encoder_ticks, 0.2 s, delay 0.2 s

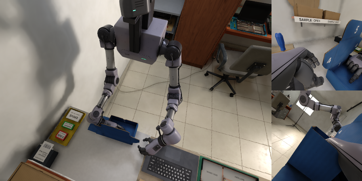R joints 19 -10 76 51 -90 -86, 481 -1 806, 1 41 -91, -2 91 40, 0, tips 33 78 94, 26 110 122, 5 40 64, -11 37 59, -27 36 54. L joints 16 18 101 57 -80 9, 540 216 940, -15 -60 -78, -97 24 0, 36, tips 15 -21 124, 23 -72 126, 5 -73 125, -13 -73 121, -34 -73 109. Torso joints 488. Base. Camera 769 242 1921, -51 -18 -84, -35 94 1
2262,1932,2911,2630,1022,1072,0,33,78,94,26,110,122,5,40,64,-11,37,59,-27,36,54,2233,2257,3195,2697,1137,2148,36,15,-21,124,23,-72,126,5,-73,125,-13,-73,121,-34,-73,109,488,0,0,2048

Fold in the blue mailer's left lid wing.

2286,1945,2836,2672,1022,1055,0,33,74,98,26,107,123,5,40,64,-11,37,59,-27,37,54,2176,2228,3285,2656,1124,2181,36,15,-21,124,23,-72,126,5,-72,126,-13,-72,121,-34,-73,109,486,0,0,2048
